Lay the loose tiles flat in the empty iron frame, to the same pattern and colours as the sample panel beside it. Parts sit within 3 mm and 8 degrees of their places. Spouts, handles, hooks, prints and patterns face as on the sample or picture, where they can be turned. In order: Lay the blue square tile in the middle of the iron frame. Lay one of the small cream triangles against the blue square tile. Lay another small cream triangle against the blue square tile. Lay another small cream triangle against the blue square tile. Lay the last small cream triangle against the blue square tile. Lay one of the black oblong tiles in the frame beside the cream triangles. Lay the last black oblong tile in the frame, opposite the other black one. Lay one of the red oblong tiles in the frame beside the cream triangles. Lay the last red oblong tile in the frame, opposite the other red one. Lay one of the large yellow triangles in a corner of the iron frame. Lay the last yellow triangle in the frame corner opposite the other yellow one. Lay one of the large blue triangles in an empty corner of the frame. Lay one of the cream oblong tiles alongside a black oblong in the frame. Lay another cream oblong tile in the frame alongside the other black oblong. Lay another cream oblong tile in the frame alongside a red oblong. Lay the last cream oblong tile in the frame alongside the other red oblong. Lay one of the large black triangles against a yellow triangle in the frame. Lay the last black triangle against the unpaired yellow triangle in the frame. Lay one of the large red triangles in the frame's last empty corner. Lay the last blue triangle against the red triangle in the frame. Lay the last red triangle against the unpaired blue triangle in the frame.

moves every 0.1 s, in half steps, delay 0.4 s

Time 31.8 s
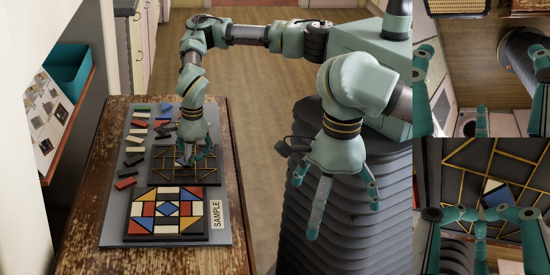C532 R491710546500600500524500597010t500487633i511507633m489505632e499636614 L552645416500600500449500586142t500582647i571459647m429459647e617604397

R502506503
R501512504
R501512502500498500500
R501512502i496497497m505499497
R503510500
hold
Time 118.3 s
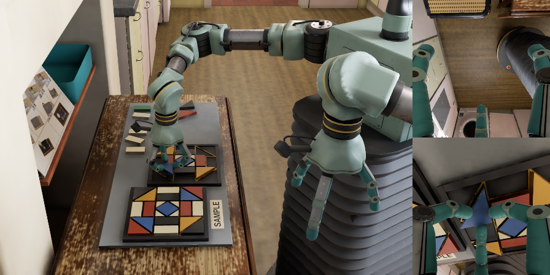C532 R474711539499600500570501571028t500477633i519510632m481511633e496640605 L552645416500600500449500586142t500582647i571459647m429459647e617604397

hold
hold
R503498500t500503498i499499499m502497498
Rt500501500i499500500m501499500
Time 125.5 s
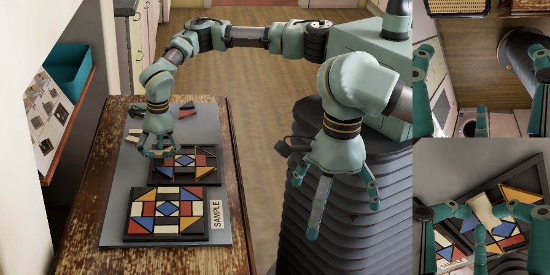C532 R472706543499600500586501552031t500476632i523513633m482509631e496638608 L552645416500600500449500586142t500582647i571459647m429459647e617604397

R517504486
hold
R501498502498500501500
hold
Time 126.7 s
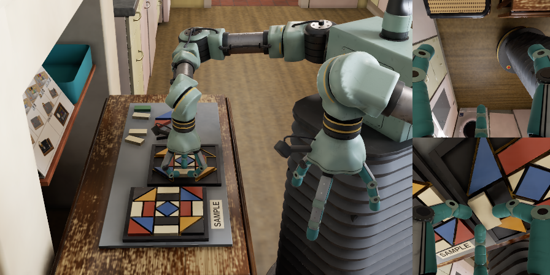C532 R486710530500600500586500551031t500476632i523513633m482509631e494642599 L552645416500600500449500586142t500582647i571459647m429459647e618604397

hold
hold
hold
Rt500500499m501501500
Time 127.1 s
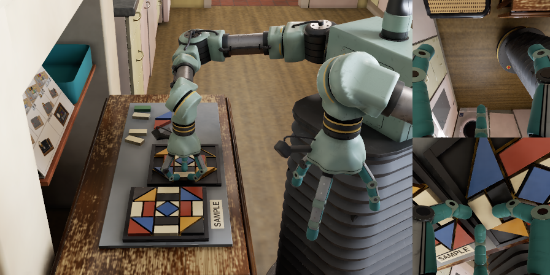C532 R486713530500600500586500551031t500476632i523513633m482509631e494643599 L552645416500600500449500586142t500582647i571459647m429459647e617604397

Rt500498501i498499499m498503501
Rt500496501i501501500m495505501
Rt500495501i502501500m494505501
Rm495504501
hold
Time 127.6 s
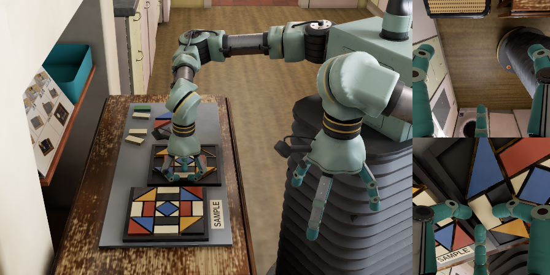C532 R486713530500600500586500551031t500476631i523513633m481509631e494643599 L552645416500600500449500586142t500582647i571459647m429459647e617604397

hold
hold
hold
hold
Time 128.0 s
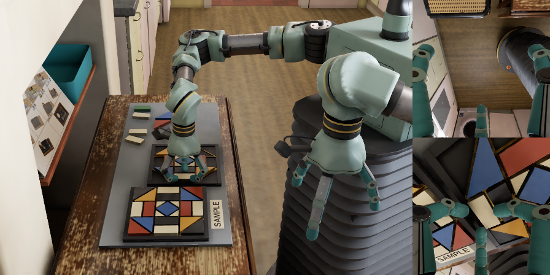C532 R486713530500600500586500551041t500471632i525514633m475514633e494643599 L552645416500600500449500586142t500582647i571459647m429459647e617604397

R501494502
R500486503
R493478515
R485476530
R469480557
R455488581
R442494601
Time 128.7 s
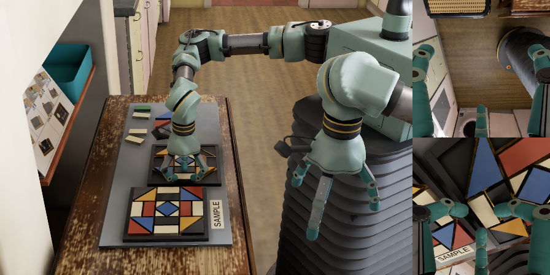C532 R485711530500600500586500551041t500471632i525514633m475514633e494642600 L552645416500600500449500586142t500582647i571459647m429459647e617604397

R435498613
R433498616
R432498618
R432496618
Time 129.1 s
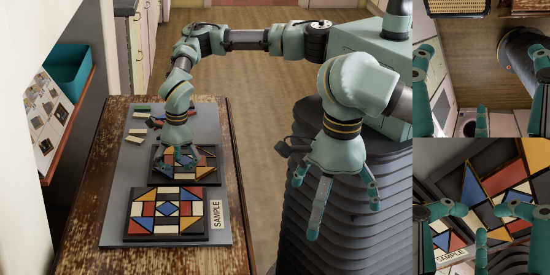C532 R478709543500600500586500551041t500471632i525514633m475514633e497639610 L552645416500600500449500586142t500582647i571459647m429459647e617604397

R432496618
R432498618501498502500
R434502618
R439506610
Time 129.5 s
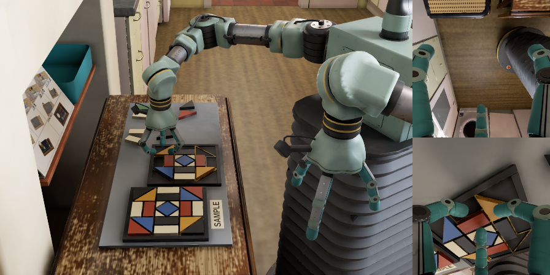C532 R466709563500600500586500551041t500471632i525514633m475514633e503637622 L552645416500600500449500586142t500582647i571459647m429459647e617604397

R445510598
R457512575
R472510550
R487506527
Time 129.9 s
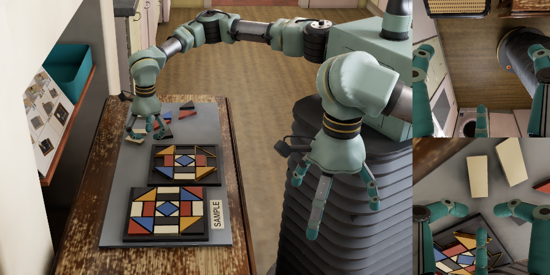C532 R453710584500600500586500552041t500471632i525514633m475514633e507636628 L552645416500600500449500586142t500582647i571459647m429459647e617604397

hold
R501498502
hold
hold
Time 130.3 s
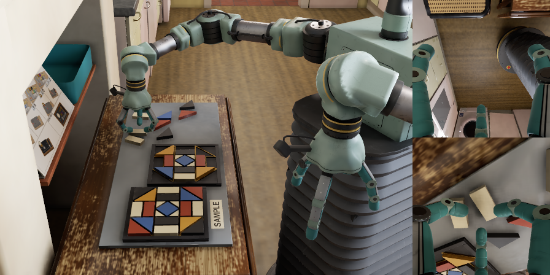C532 R447712595500600500586500552041t500471632i525514633m475514633e507637629 L552645416500600500449500586142t500582647i571459647m429459647e617604397

hold
hold
R503496498
hold
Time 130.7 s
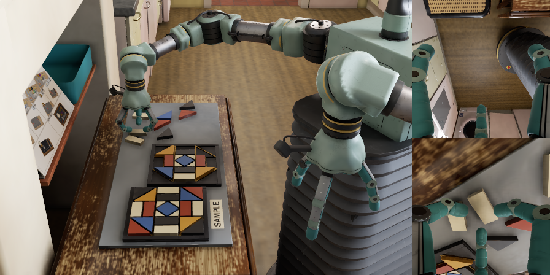C532 R446713595500600500586500552041t500471632i525514633m475514633e507637629 L552645416500600500449500586142t500582647i571459647m429459647e617604397

R503496498
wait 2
R502504499500502500500
R499510498500504500500
R499514498
R499512498
R502508499500502500500
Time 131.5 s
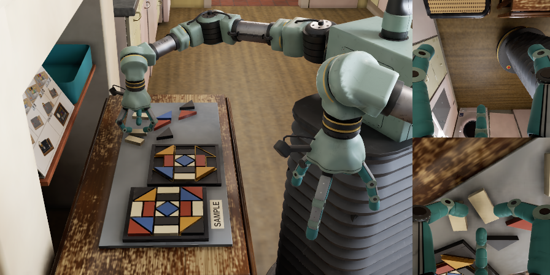C532 R446713595499600500586500552041t500471632i525514633m475514633e507637628 L552645416500600500449500586142t500582647i571459647m429459647e617604397

R503504500
hold
Rt500500501
hold
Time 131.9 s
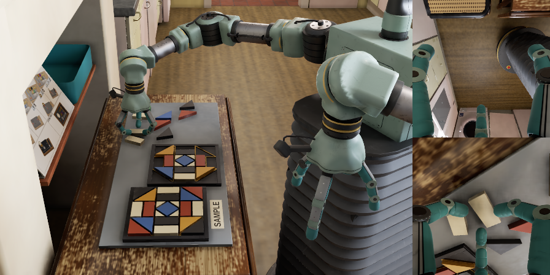C532 R446715595500600500586500550041t500471632i525514633m475514633e507639627 L552645416500600500449500586142t500582647i571459647m429459647e617604397

hold
Rt500500501
Rt500505501i495498500m504497500
Rt500505500
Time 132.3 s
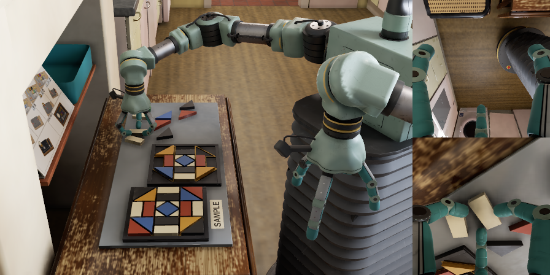C532 R446716595500600500587500550041t500471632i525514633m475514633e507639627 L552645416500600500449500586142t500582647i571459647m429459647e617604397

Ri495498500m505497500
Rt500498500i500499500m505498500
Rm505498500
Rm506498499
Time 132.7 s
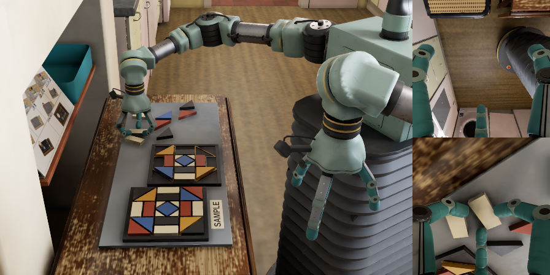C532 R446716595499600500587500550037t500474632i523513633m477513633e507639627 L552645416500600500449500586142t500582647i571459647m429459647e617604397

Rm506498499
Ri499500500m506498499
Rt500502500i498500499m503500498
Rt500504499i494498498m505499497
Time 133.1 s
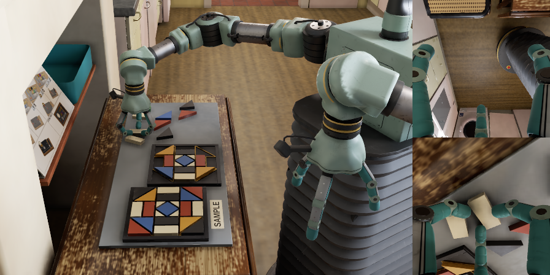C532 R446716595500600500587500550034t500474632i523512633m480510634e507639627 L552645416500600500449500586142t500582647i571459647m429459647e617604397

Ri494497497m506499496
hold
Rt500502499
Rm505500498
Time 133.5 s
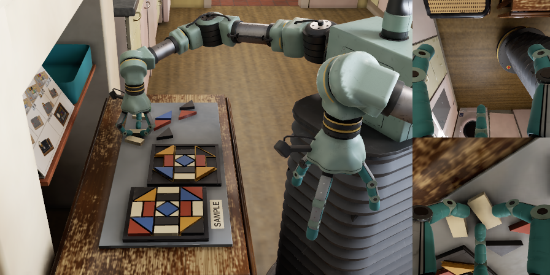C532 R446716595500600500587500550032t500474632i523512633m482509634e507639627 L552645416500600500449500586142t500582647i571459647m429459647e617604397

hold
hold
R502492499
R503488500
R504478499
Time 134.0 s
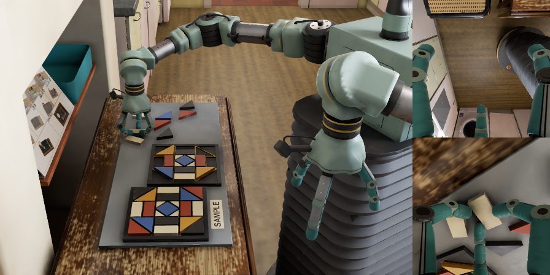C532 R446716595500600500587500550030t500476632i523513633m483507632e507639627 L552645416500600500449500586142t500582647i571459647m429459647e617604397

R509470496
R522466487
R540464474
R561464459
R581466445500498500500
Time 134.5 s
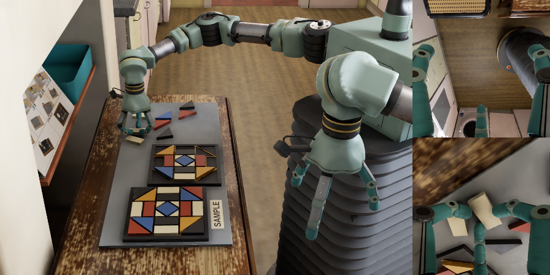C532 R446714595500600500587500550029t500476632i523513633m483507632e507638628 L552645416500600500449500586142t500582647i571459647m429459647e617604397

R595474437
R602486432
R603496431
R602504432
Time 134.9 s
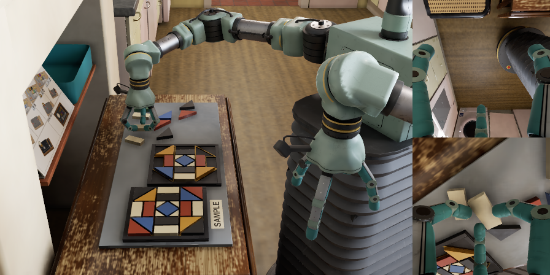C532 R454708590500600500587500550029t500476632i523513633m483507632e510635632 L552645416500600500449500586142t500582647i571459647m429459647e617604397

R593510441e493504490
R580514447e489502488
R558512464499498498500e490506485
R537510476e491508487
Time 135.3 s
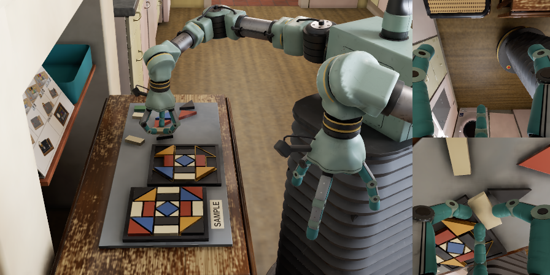C532 R471706578499600500586501550029t500476632i523513633m483507632e512635635 L552645416500600500449500586142t500582647i571459647m429459647e617604397

hold
hold
R503498500
hold
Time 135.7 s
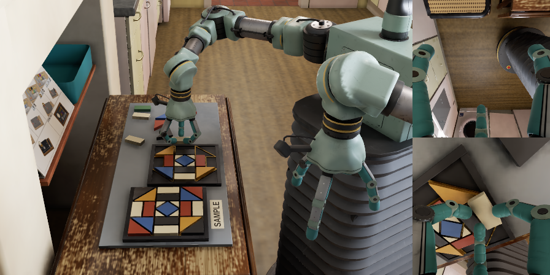C532 R484709570500600500586500551029t500476632i523513633m483507632e511636633 L552645416500600500449500586142t500582647i571459647m429459647e617604397

hold
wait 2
R501498502
hold
hold
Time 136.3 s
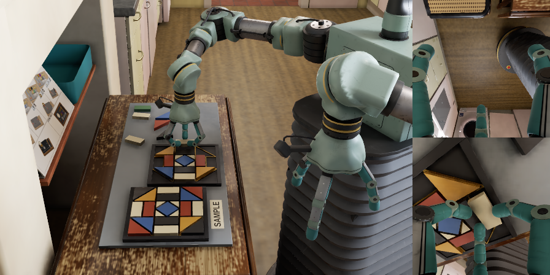C532 R485710569500600500586500551029t500476632i523513633m483507632e511636633 L552645416500600500449500586142t500582647i571459647m429459647e617604397

hold
R502500499
R502506499500502500500
R502510499
R503514500
R503512500
R503510500
hold
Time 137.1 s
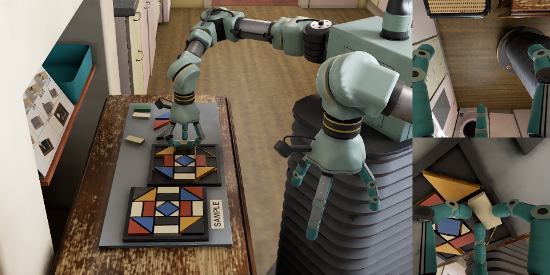C532 R485711569500600500586500550029t500476632i523513633m483507632e511637633 L552645416500600500449500586142t500582647i571459647m429459647e617604397

hold
hold
Rm504501498
Rt500500499i496498498m501502499
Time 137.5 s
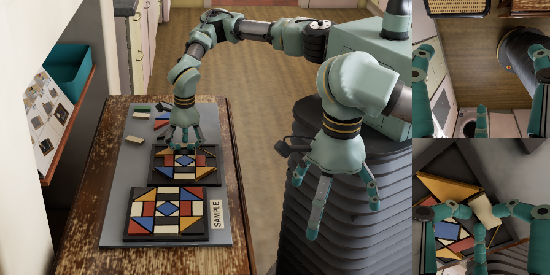C532 R485713569500600500586500550029t500476632i523513633m483507632e510638633 L552645416500600500449500586142t500582647i571459647m429459647e617604397

Rt500497500i499500499m496505500
Rt500495501i501502500m493507501
Ri502502500m492507501
Rm494505501
Rm497502500
hold
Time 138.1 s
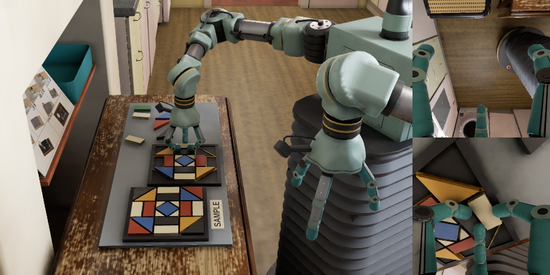C532 R485713569500600500586500550032t500475632i523513633m482509632e510638633 L552645416500600500449500586142t500582647i571459647m429459647e617604397

hold
hold
hold
R500490500
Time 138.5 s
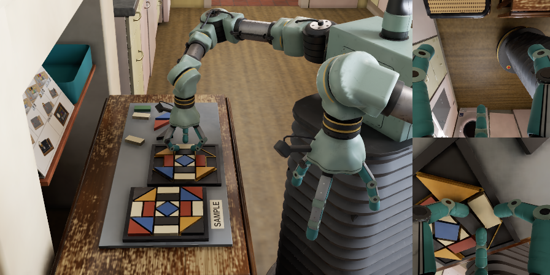C532 R485713569500600500586500550042t500471633i525515633m475514632e510638633 L552645416500600500449500586142t500582647i571459647m429459647e617604397

R495482503501502502500
R475474510501508502500
R451476518500516500500
R418484527500526500500
R394492537500534500500
R374500544500540500500
R366502547500542500500
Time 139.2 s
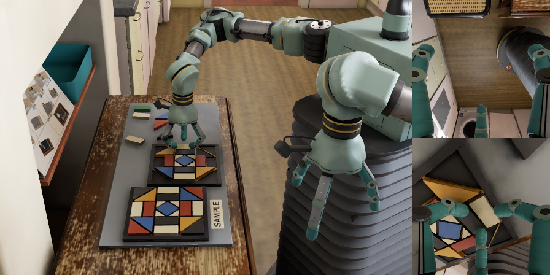C532 R481710570500600500588500547042t500471633i525515633m475514632e510636633 L552645416500600500449500586142t500582647i571459647m429459647e617604397

R375508542501538502500
R396510537501532502500
R427512525500522503500
R457510516500514503500
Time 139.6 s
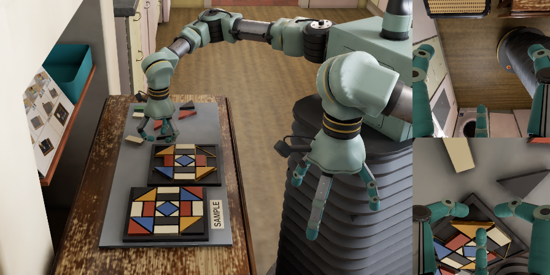C532 R460710577501600500597499525042t500471633i525515633m475514632e507637628 L552645416500600500449500586142t500582647i571459647m429459647e617604397

R480504507
R495500503501504502500
hold
hold
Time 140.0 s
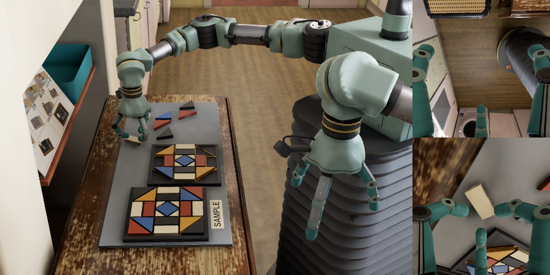C532 R445712582501600500600499510042t500471633i525515633m475514632e503639621 L552645416500600500449500586142t500582647i571459647m429459647e617604397

hold
R503504498
R504510499
R504514499
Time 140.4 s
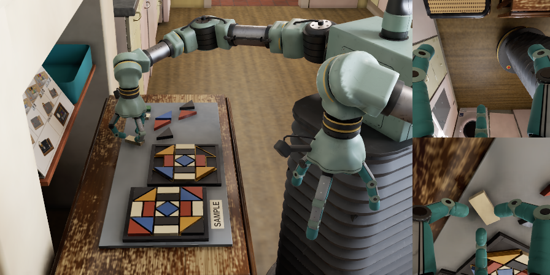C532 R444713583500600500600500508042t500471633i525515633m475514632e502639620 L552645416500600500449500586142t500582647i571459647m429459647e617604397

R503512500
R502508499
hold
hold
R503498500
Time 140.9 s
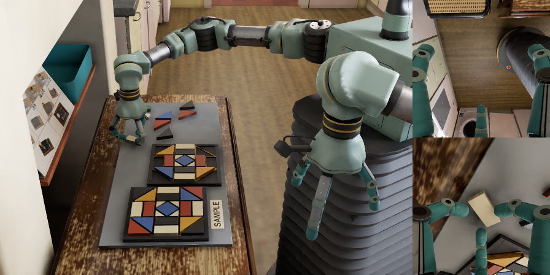C532 R444715583500600500600500508042t500471633i525515633m475514632e502640620 L552645416500600500449500586142t500582647i571459647m429459647e617604397

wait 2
Rt500506500i496497500m504498500
hold
Ri496497500m504498500
Rt500498500i500500499m504498500
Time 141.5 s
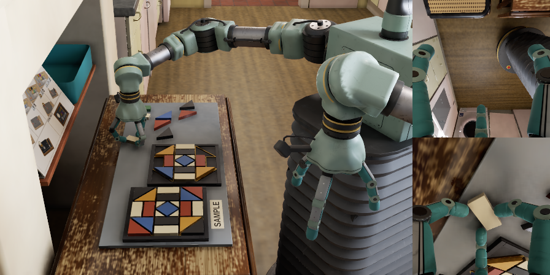C532 R444716583500600500600500508042t500471633i525515633m475514632e502641620 L552645416500600500449500586142t500582647i571459647m429459647e617604397

Ri500500499m505498500
Rm505498500
Rm502499500
Rt500503499i497498499m502499498
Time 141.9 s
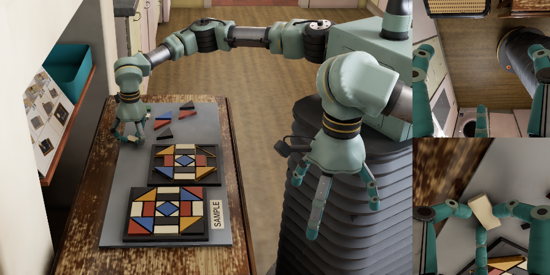C532 R444716583500600500600500508035t500476633i523513633m478512633e502641620 L552645416500600500449500586142t500582647i571459647m429459647e617604397

Rt500504498i494497498m504498497
Rt500504498
Rm504499498
Rt500503499
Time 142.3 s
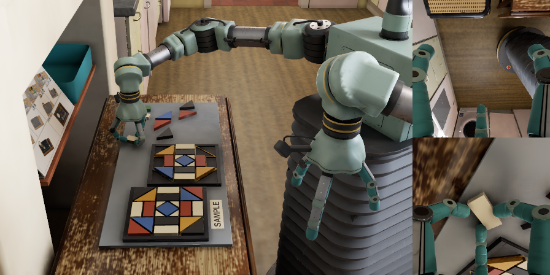C532 R444716583500600500600500508033t500475632i523513632m481510633e502641620 L552645416500600500449500586142t500582647i571459647m429459647e617604397

hold
hold
R503492500
R503486500
R503478498
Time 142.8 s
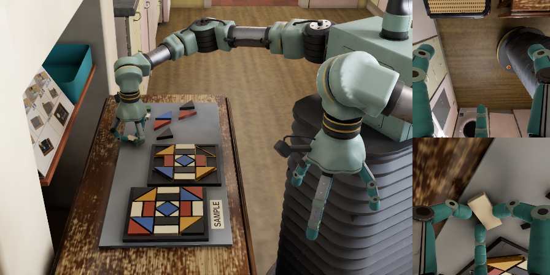C532 R444716583500600500600500508031t500476632i523513632m482508632e502641620 L552645416500600500449500586142t500582647i571459647m429459647e617604397

R505470494500504500500t500501500i496498498m502501500
R513466483500516500500
R522464469500530500500
R533466450500550500500m502501499
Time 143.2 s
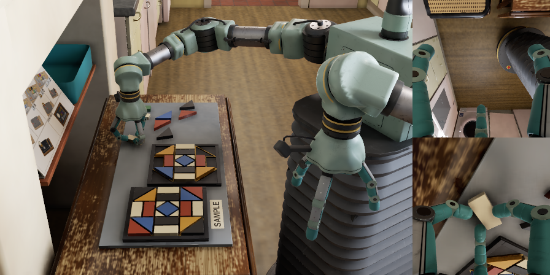C532 R444715583500600500600500508030t500477632i523513633m482508631e502640620 L552645416500600500449500586142t500582647i571459647m429459647e617604397

R542466435500564500500
R550476425500576500500
R552484421500582500500i495497497
R554498417500584500500t500501499m503500498
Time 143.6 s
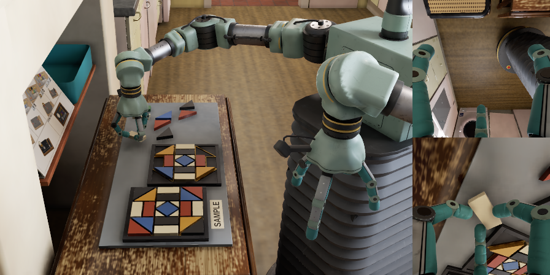C532 R447709578500600500600500492030t500477632i523513633m482508632e502638620 L552645416500600500449500586142t500582647i571459647m429459647e617604397

R554504417500584500500i494496497
R548510426500576500500e486516466
R541512437500564500500i494497497m503500499
R529510457499546498500
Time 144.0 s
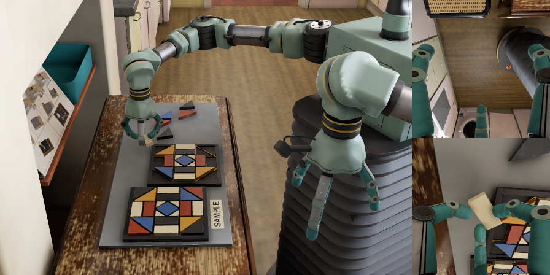C532 R455706564500600500585500447030t500477632i523513633m482508631e501639618 L552645416500600500449500586142t500582647i571459647m429459647e617604397

R519508472499528498500
R510504490499514498500i495497497m502501500
Rt500499500m502502500
hold
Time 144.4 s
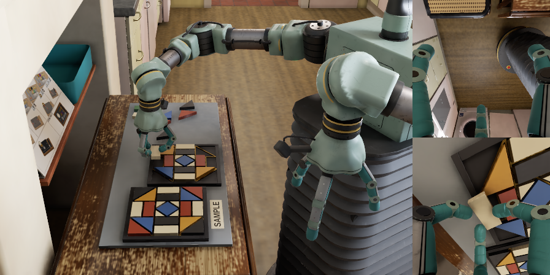C532 R463709552500600501556500417030t500477632i523513633m482508631e499642613 L552645416500600500449500586142t500582647i571459647m429459647e617604397

hold
R500502500t500501500i496498498m502501499
R500506500
R502512499
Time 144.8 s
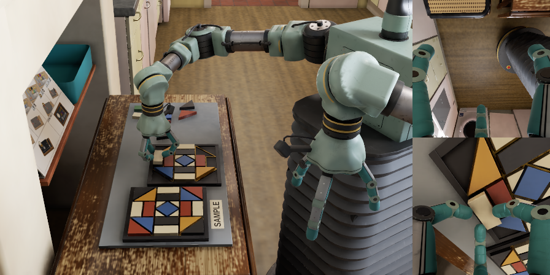C532 R464710551501600500551500414031t500476632i523513633m482508632e499643612 L552645416500600500449500586142t500582647i571459647m429459647e617604397

R503512500501500502500
R503512500
R503508500
R503504500
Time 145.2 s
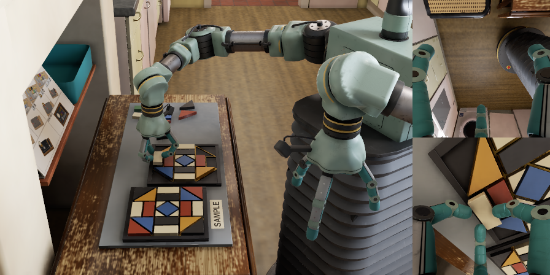C532 R464711551501600500551500414031t500476632i523513633m482509632e499644612 L552645416500600500449500586142t500582647i571459647m429459647e617604397

hold
hold
hold
Ri497498498m501501499
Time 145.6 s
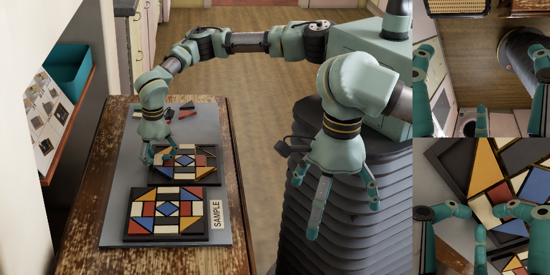C532 R464713551500600501551500414031t500476632i523513633m482509632e499645611 L552645416500600500449500586142t500582647i571459647m429459647e617604397

Rt500498500i499499499m498503500
Rt500496501i501500500m495505501
Rt500495501i502501500m494505502
Rm495504501
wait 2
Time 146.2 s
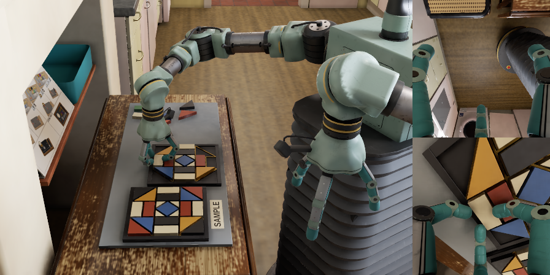C532 R464713551500600501551500414032t500476632i523513633m481510631e499645611 L552645416500600500449500586142t500582647i571459647m429459647e617604397

hold
hold
hold
R501494502
